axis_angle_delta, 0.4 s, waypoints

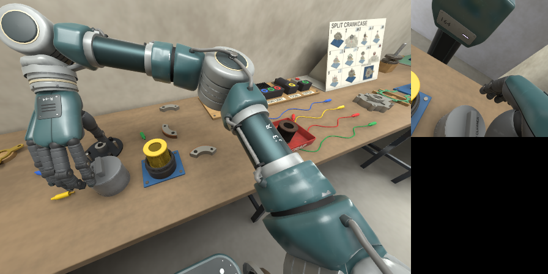R 385 130 103, -1 0 -100, -99 11 1, 96, tips 15 -12 123, 21 106 124, 4 107 125, -13 107 122, -28 104 102. Base. Head -20 45. Camera 130 -29 352, 66 -24 -71, -34 -94 0

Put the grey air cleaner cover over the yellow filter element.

position: 0.0 0.2 -2.6; gripper: 8.4; thumb: 0.0 1.1 0.2; index: 0.0 -0.9 0.2; middle: 0.0 -0.6 0.0; ring: 0.0 -0.5 0.0; little: 0.0 -0.3 0.2
base: 0.0 0.0 0.0
